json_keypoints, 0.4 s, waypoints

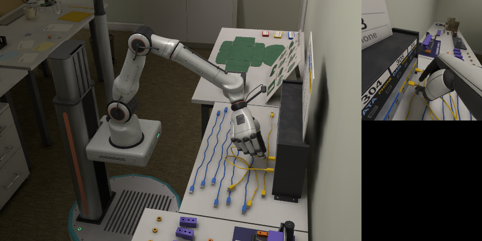R 708 -157 113, 49 0 -87, -1 -100 0, 7, tips 21 46 177, 22 87 178, 9 62 106, -14 57 94, -30 55 84. Base. Camera 720 -1508 1144, -21 81 -55, 97 23 -3
{"arm": {"points": [648.8, -156.5, 217.2, 707.8, -143.1, 112.8, 707.6, -170.2, 112.7], "thumb": [21.1, 45.9, 176.6], "index": [21.9, 86.9, 177.6], "middle": [9.3, 61.7, 105.9], "ring": [-14.1, 57.3, 93.9], "little": [-30.1, 55.2, 84.4]}, "base": [0.0, 0.0, 0.000]}

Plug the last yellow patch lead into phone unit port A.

{"arm": {"points": [580.9, -108.6, 245.3, 639.7, -85.5, 140.7, 639.4, -131.8, 140.5], "thumb": [21.1, 33.1, 176.6], "index": [21.1, 99.8, 177.7], "middle": [9.2, 62.1, 105.3], "ring": [-14.2, 57.3, 93.9], "little": [-30.1, 55.6, 84.3]}, "base": [0.3, 0.0, 0.000]}
